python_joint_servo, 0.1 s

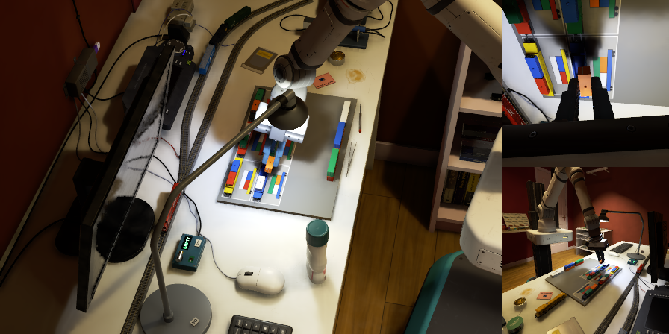R joints -4 45 106 41 26 44, 605 106 68, 12 29 -95, -96 -21 -19, 14. Torso joints 417. Base. Camera 68 1209 1421, 31 -59 -75, -90 -43 -4
arm.servo_j([-0.078, 0.786, 1.857, 0.710, 0.448, 0.774])
arm.gripper.move(0.014)
torso.move(0.417)
base.move(0.000, 0.000, 0.000)

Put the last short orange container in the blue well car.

arm.servo_j([-0.076, 0.815, 1.827, 0.743, 0.437, 0.737])
arm.gripper.move(0.011)
